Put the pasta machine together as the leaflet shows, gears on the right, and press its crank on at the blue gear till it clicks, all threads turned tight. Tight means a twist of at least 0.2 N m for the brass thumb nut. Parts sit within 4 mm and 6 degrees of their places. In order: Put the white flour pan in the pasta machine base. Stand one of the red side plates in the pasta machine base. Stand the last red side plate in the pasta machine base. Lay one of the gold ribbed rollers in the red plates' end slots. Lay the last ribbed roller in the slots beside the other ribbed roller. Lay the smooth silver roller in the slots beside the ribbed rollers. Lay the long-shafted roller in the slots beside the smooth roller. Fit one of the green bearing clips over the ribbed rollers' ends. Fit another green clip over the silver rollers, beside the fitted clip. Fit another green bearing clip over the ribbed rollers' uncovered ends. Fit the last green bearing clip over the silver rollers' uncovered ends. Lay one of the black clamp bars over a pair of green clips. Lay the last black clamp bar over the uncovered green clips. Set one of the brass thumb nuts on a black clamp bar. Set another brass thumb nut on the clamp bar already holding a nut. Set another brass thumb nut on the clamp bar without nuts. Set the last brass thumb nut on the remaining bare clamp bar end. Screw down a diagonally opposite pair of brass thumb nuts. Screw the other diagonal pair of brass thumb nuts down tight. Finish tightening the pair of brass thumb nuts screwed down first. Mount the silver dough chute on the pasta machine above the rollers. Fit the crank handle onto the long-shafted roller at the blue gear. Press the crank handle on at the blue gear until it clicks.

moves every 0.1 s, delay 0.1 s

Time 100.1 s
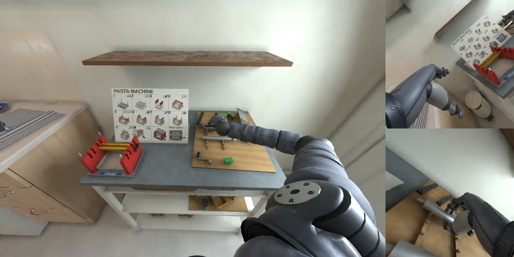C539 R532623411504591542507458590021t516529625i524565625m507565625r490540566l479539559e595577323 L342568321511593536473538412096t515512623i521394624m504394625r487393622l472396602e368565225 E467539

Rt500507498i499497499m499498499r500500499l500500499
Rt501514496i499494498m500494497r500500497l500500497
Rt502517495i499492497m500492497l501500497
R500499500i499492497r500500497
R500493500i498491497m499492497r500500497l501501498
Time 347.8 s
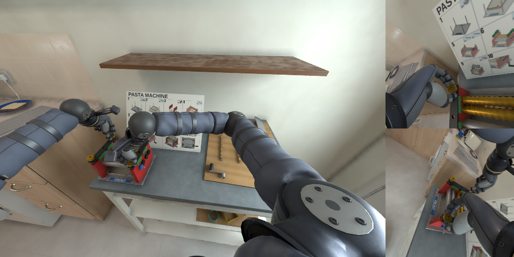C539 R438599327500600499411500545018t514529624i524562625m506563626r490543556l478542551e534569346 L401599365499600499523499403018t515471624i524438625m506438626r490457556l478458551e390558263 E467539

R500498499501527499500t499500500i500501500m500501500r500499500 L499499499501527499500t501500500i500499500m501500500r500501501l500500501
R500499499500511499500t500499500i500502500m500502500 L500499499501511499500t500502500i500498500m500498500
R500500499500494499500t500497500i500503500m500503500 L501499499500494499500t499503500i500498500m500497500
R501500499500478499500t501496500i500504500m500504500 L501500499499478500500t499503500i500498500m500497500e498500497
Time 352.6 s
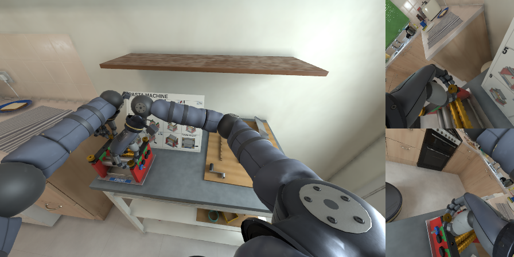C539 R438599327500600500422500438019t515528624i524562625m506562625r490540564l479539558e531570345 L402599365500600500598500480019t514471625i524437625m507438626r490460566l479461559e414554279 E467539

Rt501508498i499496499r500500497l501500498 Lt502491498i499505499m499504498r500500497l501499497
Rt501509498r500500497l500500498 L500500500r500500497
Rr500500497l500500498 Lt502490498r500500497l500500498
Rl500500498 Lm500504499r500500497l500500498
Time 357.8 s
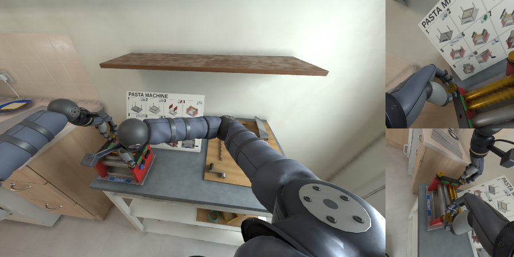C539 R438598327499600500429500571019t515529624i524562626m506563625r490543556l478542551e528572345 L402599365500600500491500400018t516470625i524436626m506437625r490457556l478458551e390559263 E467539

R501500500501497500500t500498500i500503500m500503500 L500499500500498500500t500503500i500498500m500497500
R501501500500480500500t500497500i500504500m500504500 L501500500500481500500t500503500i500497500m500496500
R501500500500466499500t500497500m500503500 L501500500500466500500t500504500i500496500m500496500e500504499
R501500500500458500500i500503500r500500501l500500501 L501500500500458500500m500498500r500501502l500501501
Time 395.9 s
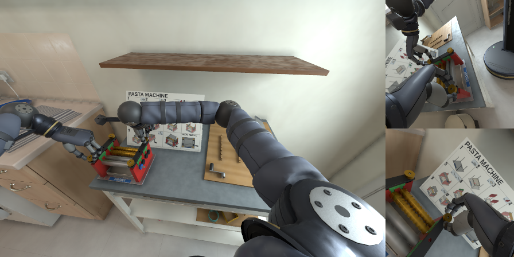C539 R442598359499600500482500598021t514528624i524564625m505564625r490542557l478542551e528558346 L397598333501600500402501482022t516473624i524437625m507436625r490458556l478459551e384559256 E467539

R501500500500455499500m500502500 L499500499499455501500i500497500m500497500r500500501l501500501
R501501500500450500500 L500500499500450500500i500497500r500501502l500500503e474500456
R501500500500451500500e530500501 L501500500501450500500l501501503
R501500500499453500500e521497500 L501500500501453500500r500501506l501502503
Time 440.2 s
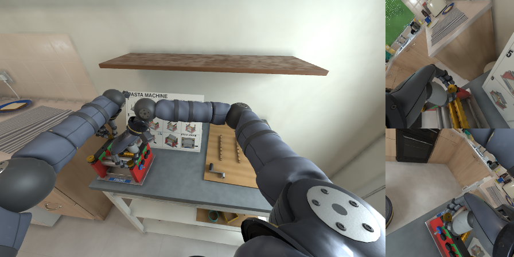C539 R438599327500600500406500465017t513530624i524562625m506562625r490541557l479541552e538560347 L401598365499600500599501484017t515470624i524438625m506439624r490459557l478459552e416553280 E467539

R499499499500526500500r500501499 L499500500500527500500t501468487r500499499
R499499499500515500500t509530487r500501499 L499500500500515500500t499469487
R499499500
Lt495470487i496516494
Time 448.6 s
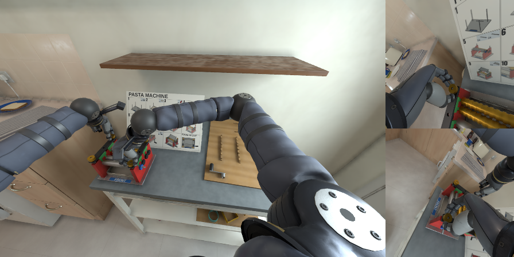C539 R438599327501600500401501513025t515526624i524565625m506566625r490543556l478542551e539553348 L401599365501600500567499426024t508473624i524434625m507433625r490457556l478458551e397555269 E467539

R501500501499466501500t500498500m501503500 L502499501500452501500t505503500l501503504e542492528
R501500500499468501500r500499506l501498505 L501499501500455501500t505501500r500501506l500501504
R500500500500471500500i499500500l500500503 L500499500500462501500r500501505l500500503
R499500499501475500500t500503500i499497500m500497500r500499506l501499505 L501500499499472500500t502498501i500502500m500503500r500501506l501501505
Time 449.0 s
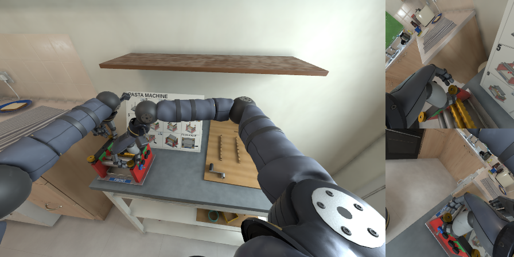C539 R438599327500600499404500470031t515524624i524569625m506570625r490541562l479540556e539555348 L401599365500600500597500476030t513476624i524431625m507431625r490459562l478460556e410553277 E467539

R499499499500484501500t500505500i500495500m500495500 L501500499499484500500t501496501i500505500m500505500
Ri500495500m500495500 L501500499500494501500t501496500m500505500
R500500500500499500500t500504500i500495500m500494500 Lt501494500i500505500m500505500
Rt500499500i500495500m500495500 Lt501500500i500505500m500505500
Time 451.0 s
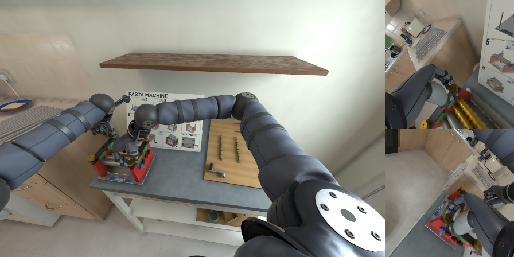C539 R438598327500600500400500499015t508530623i524559625m506562625r490541557l479541551e540551348 L401598365500600500587500451015t519471625i524438625m505444624r490459557l479459552e403554274 E467539

Rt516530488m499484492r500502499 Lt496469487r500499499l500499499
R500499501
Lt495469487m501507496r500499499
Rt516531488i496487495
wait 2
R500499501500506500500t516531487 L502500502500508500500t494469487m500507497r500499500
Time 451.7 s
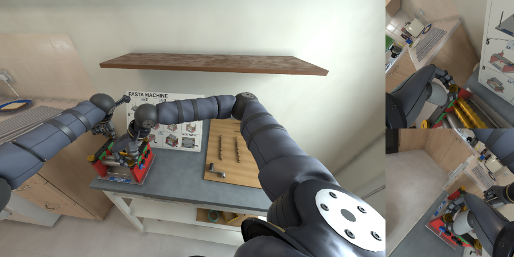C539 R438598327500600500400500499016t511529624i524560625m505562625r490543556l478541551e540552348 L401598365500600500587500451015t518471625i524438625m506443624r490458556l478458551e403554274 E467539

R500499502500510500500t506528487 L502500502500514500500
R500499502500507500500t503528488 L501499503500511499500
R502499504t491516493i499488495m501484493
Rt492508497i499489496 L502499502501502500500
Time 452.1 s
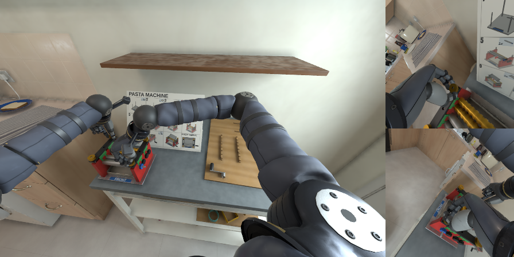C539 R438598327500600499400500507000t527550617i522555624m505558624r490543556l478541551e540551348 L402598365500600499581500441015t518471625i524437626m506444624r490457556l478458551e402554272 E467539

R505500504t492509497i499488496m500485494 L503500503t495468487m500505498
Rt492510496m498485493 Lt512474490i497518494m499509496
Rt495510495 Lt512485494
R506501504501498500500t494503499i498495497m499492495r500499502l500500501 L509499501500499500500t510497499i498507497m499507496r500501502l500501501
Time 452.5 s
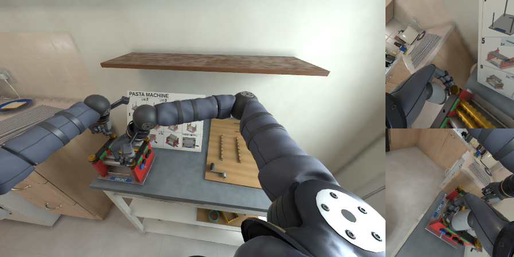C539 R438598327500600499400500507000t527550618i523554624m507557625r490543556l478541551e541551348 L400598365500600500580500440000t507450617i524443624m507443625r490457556l478458551e401554272 E467539

R506501504501495500500t491487504i500506500m501503499r500499504l500499503 L509499501500495500500t507513505i500496500m500496499r500502506l501502505
R506501504500491500500t490476506i500513501m501511500r500498508l501498507 L509499502499491500500t505524506i500489501m500489500
R506501503500487500500t489472507i501512501m500512501r500499505l500499504 L510499502499487499500t505527507i501487501m500490501r500501507l501501506
R506503504501479499500t487470507m500509501 L510501502500477499500t507531507i500492501m500493501r500501505l500501504
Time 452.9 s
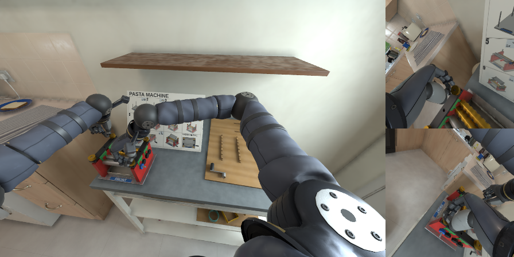C539 R438597327499600499400499496005t527544619i523564625m506564625r490541562l479540556e541552349 L400597365500600500586500450004t508454618i524436625m506435625r490459562l479460556e405554275 E467539

R505504506500472499500t485472504m500503500r500500502l500500502 L507504503500469500500t510528505r500501503l500500503
R500503504499472500500t491489500 L502504504499469501500t509519502
R498501501500476500500t499510500i500496500m500496500r500499503l501499503 L499501501500475500500t501493501i500505500m500505500l500500501
R498499497500486500500t503511500i500495500m500495500 L499498496500485500500t498489500i500506500
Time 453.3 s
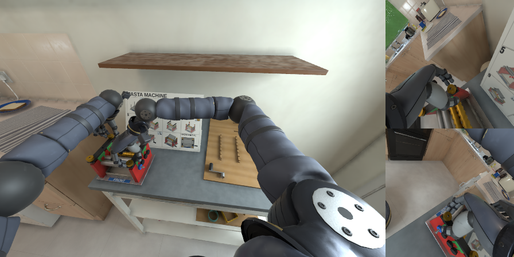C539 R438598327500600500407500464039t512516625i524569625m506570625r490541565l478540558e538555347 L401598365500600500599500484040t518486625i524430626m506431625r490460566l479461559e417553280 E467539

R499499496500495500500t503509500i500495500m500495500 L499498496t497489499i500506500m500505500
Rt502507500i500495500m500495500 Lt498491499i500506500m500505500
Ri500495500m500495500 Li500506500m500505500
R500500501t501500500i500495500m500498500 L501501501t500499500m500506500
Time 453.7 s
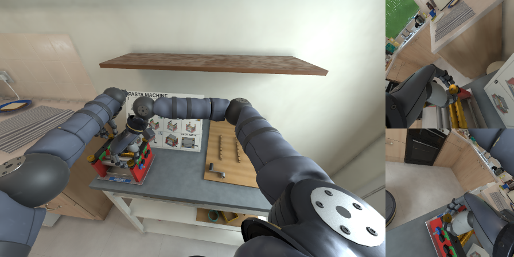C539 R438598327500600500412500452021t514527625i524563625m506564625r490540566l479539560e536556348 L401598365501600500600499497022t515474625i524438626m506437626r490460566l479461560e425552283 E467539

Rt501508498i499496499m500497499r500500499l500500499 Lt501497499i499503499m500501499
Rt502520493i498492496m500492496r500500497l500500498 Lt502485496i498508497m499505497r500499499l500500499
Rt503529489i497488495m499488494l501500497 Lt503473491i498512495m499510495r500500497l501500497
Rt502525491i498489496m499490495r500500497 Lt504466487i497517493m499514493
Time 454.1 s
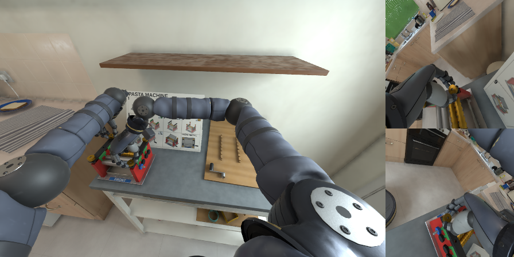C539 R438598327500600500412500452018t515529625i524561625m506562625r490540565l479539559e536556348 L401598365500600500600500497019t515473625i524439626m506440625r490460566l478461560e425552283 E467539

R500500500500502500500t502525491i498488496m500489495r500500497l501501497e501496500 L500500500500502500500r500500497l501499497
R499500500500512500500t503527489i497486495m500488494r500500497e507490501 L500499501500511500500t505469488r500500497
R499500500500522500500t504529488m500487494r500500497l500500498 L500500500501521500500r500500497l500500498e457501486
R499499501500528500500t505530488i497486495r500500497l500500498e509490501 L500499500501528500500i497518493r500500497l500500498
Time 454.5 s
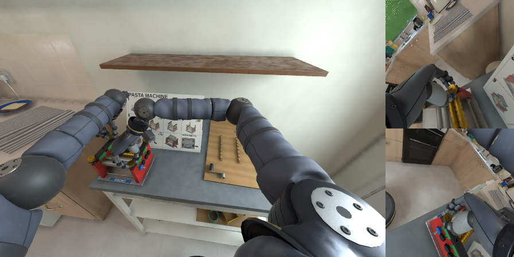C539 R438598327500600500407500463016t512530624i524561625m506562625r490540561l479540555e538552348 L401598365500600499599500486015t514471624i524439626m505441624r490460561l479460556e415553280 E467539

R499500501500531500500m500486494l500500498 L500500501500531500500
R500500501500524501500 L501500501500524499500m500510495r500499497l500499498
Rt512530488r500501498l500501498 L501499502500512499500
Lt497470488i495521492m500508496l500499498
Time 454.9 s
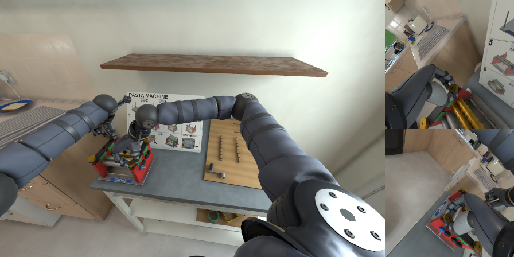C539 R438599327500600500400500497015t507531624i524559625m507562625r491540559l479540553e541552348 L401599365500600500588500453015t519471624i526438626m505444624r491460559l479460553e404554274 E467539

Rt515530488m498485493 Lr499499499
Rt515530488r499501499l500501499
R500499501500506499500 L501500502500506500500
R500500501500514499500t516530488r499502499 L501500502500516500500t496470488r500499499l500499499
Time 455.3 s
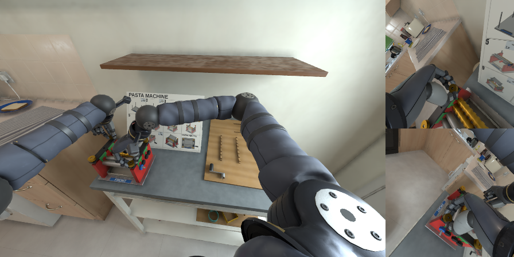C539 R438599327499600500400499499015t508531624i524560625m506562625r490541557l478541551e541552348 L401599365500600500587500450015t519470624i525438626m505444624r490459557l478459552e404554274 E467539

R500500501500514500500 L501500501501516499500
Rt517530487i497486494 L501499501501508499500
R500499499500502500500 Lt493470487i495521491r500499500
L502499502500501500500
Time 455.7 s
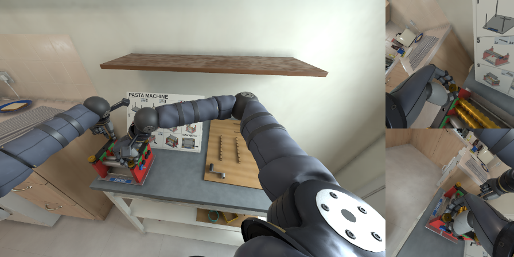C539 R438599328500600500401500514014t509531623i525560625m506560624r490543556l478541551e540551348 L401599365500600500578500437014t520470624i525438626m505445624r490458556l478458551e399555271 E467539

Rt515528489m500488495
Rt509514497i498492498m500494498 L501499502501503500500t492471488
R500499499500499500500t500499500i499500500m500501500 L501499502501505500500
R500500498500498500500t500499500i500502500m500502500 L501499502500505499500t491471488i497522491m501507497
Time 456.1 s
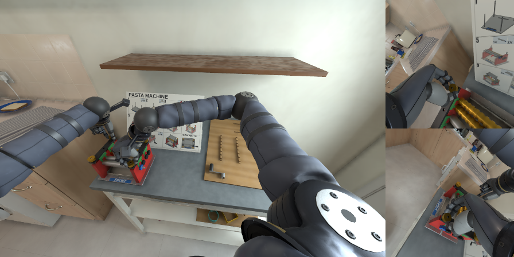C539 R438599328500600500401500514015t509531624i525561625m506561625r490543556l478541551e540551348 L401599365499600500576500435014t520470624i523437626m504445624r490457556l478458551e399555270 E467539

R500500499t500498500i500503500m500503500 L501499502500503499500
Rt501497500i500504500m500503500 Lt490471487m501506497
Rt504494500i500507500m500507500r500499502l500499501
Rt506494500i499506500m500507500r500499504l500499503 Lt489471487
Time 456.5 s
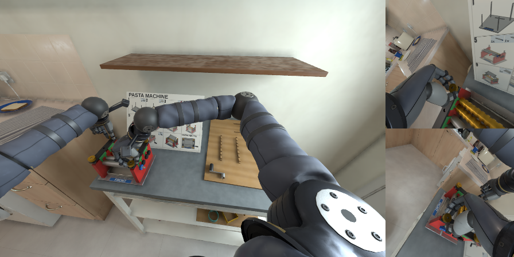C539 R438599327500600500401500512024t508527624i525565625m506565625r490543556l478541551e540551348 L401599365500600500574500433014t520470624i525438626m505445624r490457556l478458551e398556270 E467539

Rt505497500m500504500r501497505l501497504
Rr500499506l501499505
R501501501t502501500 Lt488470487
Rr500501503l500500503 Lt495471488i495524491m501507497
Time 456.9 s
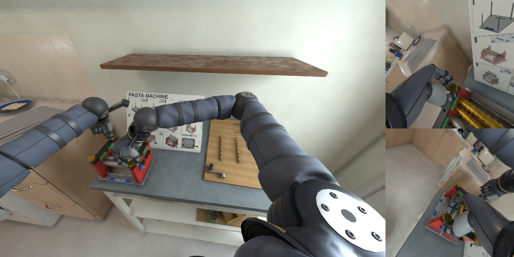C539 R438599327500600500401500512033t514523624i524570625m506570625r490540563l479539556e540551348 L401599365499600500574500433008t506465622i525438626m505446624r490457556l478458551e398556270 E467539

R501501500r500500502 Lt514482494i495519493m500510495
Rm501500500r500500502l500500502 Li495516494
Lt513488496i495515494m498514493
R502497498t500499500 Lm498514493
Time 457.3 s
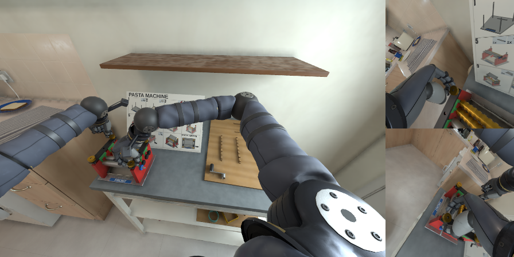C539 R438600327500600500401500512032t515523624i524570625m506570625r490541565l478539559e540551347 L400599365500600500574500433000t505450617i525443625m507444625r490457556l478458551e398555269 E467539

R502492499t501504500i499497500m500498500 L506500499500497500500t510499500i497509496m500507496r500501502l501501502
R503486500500501500500t501506499i499497499r500500499l501500499 L506500498500495500500t507514505i498496499m501495499r500502506l501501503
R507485502499503500500t500497501i500505501m500506501 L506500498500496499500t508525507i500488500m500488500r500501506l501502507
R512487504497506500500t500479502i501521501m500520501r500499500l501500500e513492500 L506498499t505528507i500488500r500501504l500501504
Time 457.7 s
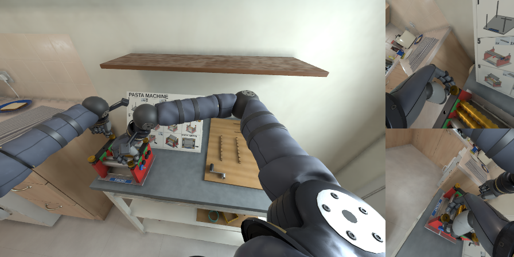C539 R439596327500600499401500513026t515527623i523568625m507569625r490541565l479539559e540550347 L400599365499600500577501436000t506450617i524441625m506440625r490459560l479459553e399555270 E467539

R523489508495511501500t500470501i500528500m500527500r500500501l500500501e525494499 L507493500499503499500t508531508i499491501m500493501r500500502
R535493514492516502500t500477499i500521499m500520499r500500501e538500497 L505491501499507500500t512528505i499497500r500500502l500500502
R546495520489522503500e552503493 L499488500500507500500t507510501r500500502
R553496522488526503500e561503487 L493488497501508499500t501496500r500500502
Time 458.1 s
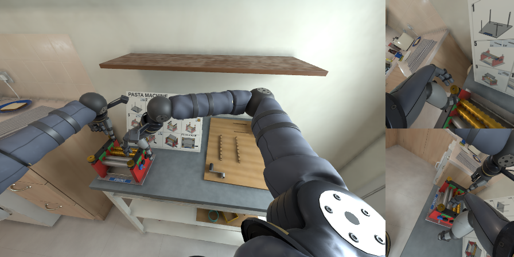C539 R450592332497599490405500532084t515498625i524597626m507596625r490540566l479539559e550547347 L401595365500600500573500431038t517484625i524430625m506431625r490459564l479460558e398554270 E467539

R558498522489527503500e565506481 L487490493502512499500t497492500l500501501e481495484
R560501522489527503500e565509475 L481490489504518498500r500501501
R561502523490526503500e562505468 L474490486505525498500t499497499r500501501
R562504522491526503500e559505462 L469494481506530498500
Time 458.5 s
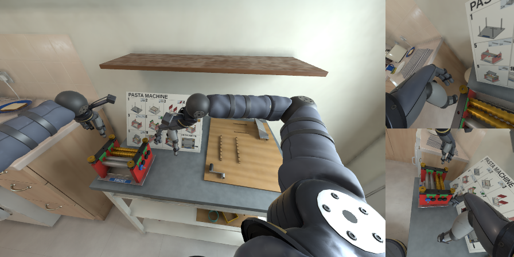C539 R475592341484596477426504567087t515496624i524598625m507597625r490540566l479539560e578551339 L395591362502600503556502417032t515477625i524431625m506431625r490460566l478461559e390553263 E467539

R561504522492526504500e554505457 L465493478509532498500
R560503522492525504500 L463493474511532498500
R561503522493525503500 L463494470514531500500
R561504522494526503500 L463495468517530500500
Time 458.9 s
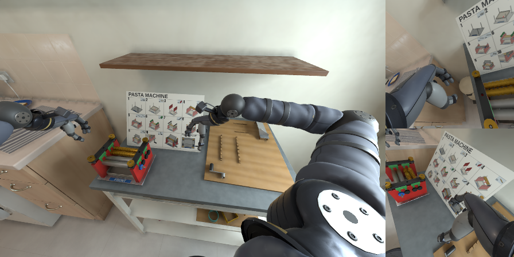C539 R501592351468592475457510590087t515496624i524598625m507597625r490540566l479539560e603552320 L380587353508599515512514402030t515476624i524430625m506431625r490460566l478461559e376557246 E467539

R561504521495526503500 L463497465519528500500
R561504521495526502500 L464498464519525500500
R560504521496526502500e519502461 L469499467518521500500
R560504522496526503500e515503465 L476500473516517499500
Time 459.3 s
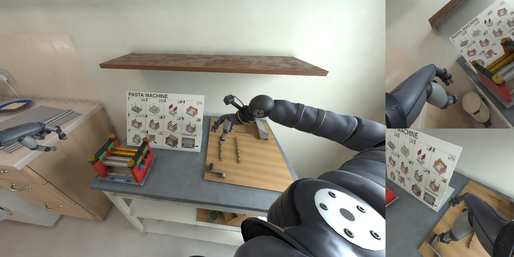C539 R528594361456588483494516599087t515496624i524598625m507597625r490540566l479539560e616553300 L365585339517592537474540412030t515476624i524430625m506431625r490460566l478461559e370568228 E467539

R561505522496526503500e511503469 L483501480512513498500e501512494
R561506522497526502500e508501474 L489500487508508499500e501505497
R560507522497527502500e505499481 L496501494
R559508522497528502500e503500486 L499501498
